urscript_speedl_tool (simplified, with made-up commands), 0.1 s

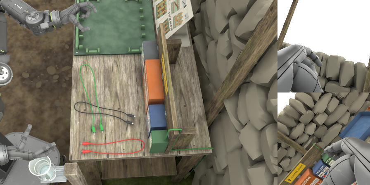R -273 984 332, 53 14 84, 80 23 -55, 81, tips 13 -10 103, 18 89 104, 3 90 105, -11 90 102, -24 88 86. L -119 853 731, 92 22 -33, -39 55 -74, 36, tips 13 -5 97, 13 -71 95, 5 -37 63, -9 -33 55, -18 -33 50. Base. Camera 1436, 5 89 46, 100 -6 0

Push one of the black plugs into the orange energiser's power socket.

right: speedl(in_tool([0.000, 0.000, 0.000, 0.00, 0.00, 0.00]), a=5)
right: rq_move(0)
right: set_thumb([0.000, 0.000, 0.000])
right: set_index([0.000, 0.000, 0.000])
right: set_middle([0.000, 0.000, 0.000])
right: set_ring([0.000, 0.000, 0.000])
right: set_little([0.000, 0.000, 0.000])
left: speedl(in_tool([-0.029, 0.096, 0.139, -0.23, -0.15, 1.65]), a=5)
left: rq_move(186)
left: set_thumb([0.006, -0.038, 0.003])
left: set_index([0.006, 0.041, 0.002])
left: set_middle([0.000, 0.000, 0.000])
left: set_ring([0.000, 0.000, 0.000])
left: set_little([0.000, 0.000, 0.000])
set_base([0.000, 0.000, 0.00])
